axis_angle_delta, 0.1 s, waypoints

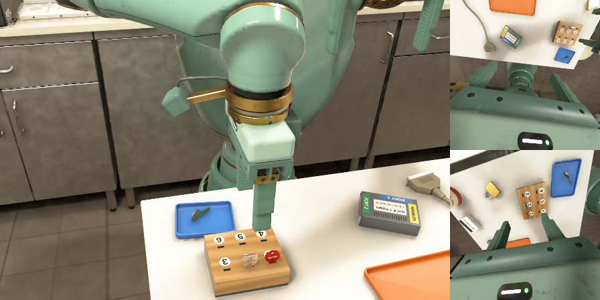R 592 -122 151, 1 0 -100, -100 -9 -1, 65. L 472 55 299, 0 0 -100, 0 -100 0, 110. Camera 981 -208 489, -82 11 -56, 12 99 1

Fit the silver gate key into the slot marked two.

right position: 0.0 0.1 1.7; rotation: -0.07 0.99 0.13 1.0; gripper: 11.0
left position: 0.0 0.0 0.0
